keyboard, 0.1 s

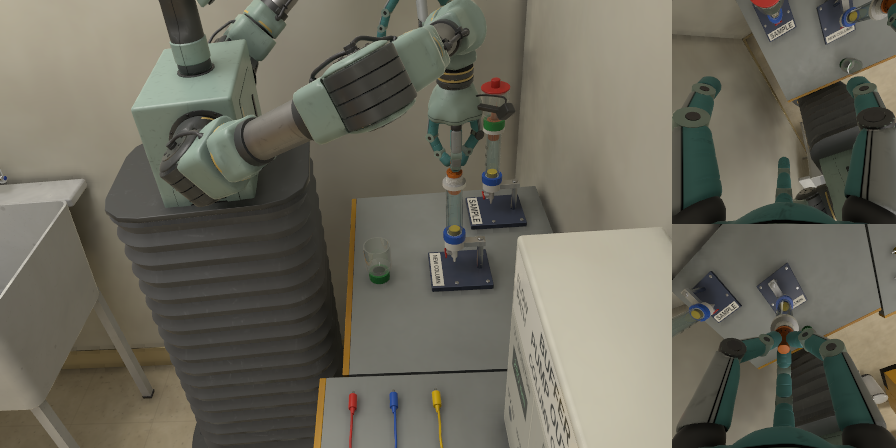R 143 577 925, 0 100 0, -91 0 -40, 9, tips 0 -12 146, 10 6 146, -12 7 146. L 112 434 1157, 0 100 0, 3 0 -100, 142, tips 0 82 147, 71 -41 147, -71 -41 147. Base. Camera 844, -7 60 80, 99 12 0

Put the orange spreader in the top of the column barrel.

R> x9 thumb 0 -4 2 index 6 3 3 middle -6 3 3
